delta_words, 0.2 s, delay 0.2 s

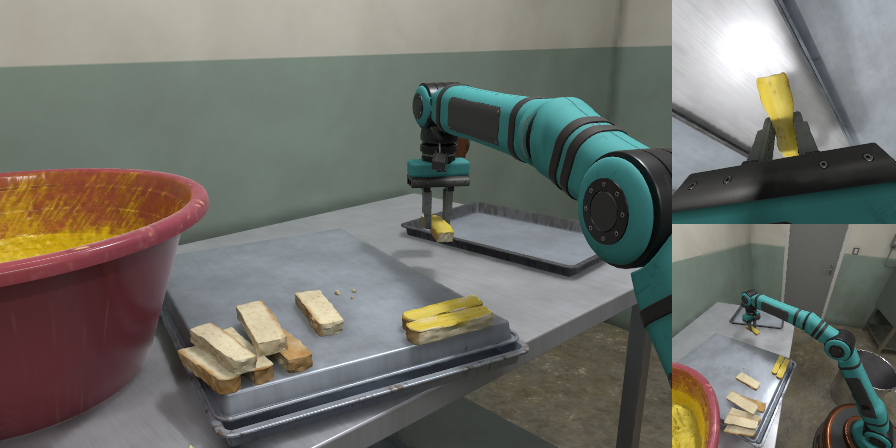R 188 324 1140, -1 100 0, -100 -1 -9, 26. Camera 442, -1 27 96, 100 3 0

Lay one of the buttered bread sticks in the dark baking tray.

R right 117 down 1 away 50 ccw 17 close 1
